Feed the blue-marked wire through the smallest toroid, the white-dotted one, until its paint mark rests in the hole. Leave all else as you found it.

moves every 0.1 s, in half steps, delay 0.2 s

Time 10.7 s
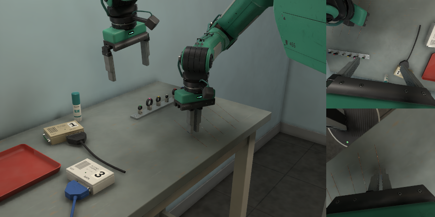C523 R524620489500600500411500455009e557564575 L478573484506599516430516430110e514493395

R502508500
R502508498
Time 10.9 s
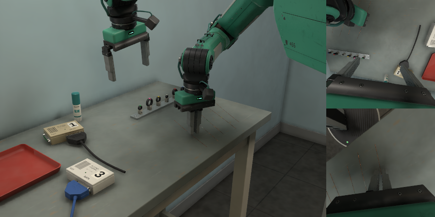C523 R524621489500600500411500455009e557564576 L478573484506599516430516430110e514493395

R502506498
R502506498
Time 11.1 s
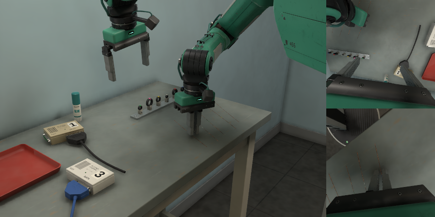C523 R524622489500600500411500455009e557564575 L478573484506599516430516430110e514493395

R502506498
R502506498
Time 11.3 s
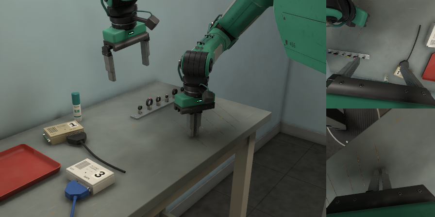C523 R524623489500600500411500455009e558564575 L478573484506599516430516430110e514493395

R502498498
hold
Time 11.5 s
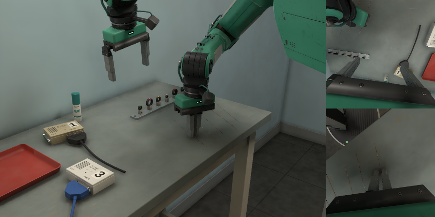C523 R524624489500600500411500455009e558564575 L478573484506599516430516430110e514493395

hold
hold
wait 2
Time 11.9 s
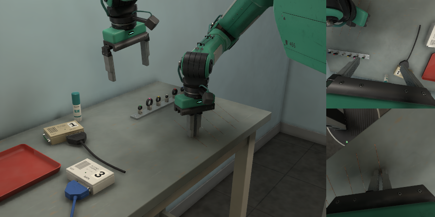C523 R524624489500600500411500455009e558564575 L478573484506599516430516430110e514493395

R502498498500500500497
hold
R502500498500500500497
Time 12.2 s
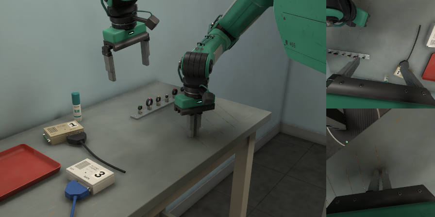C523 R524624489500600500411500455002e558564575 L478573484506599516430516430110e514493395

hold
hold
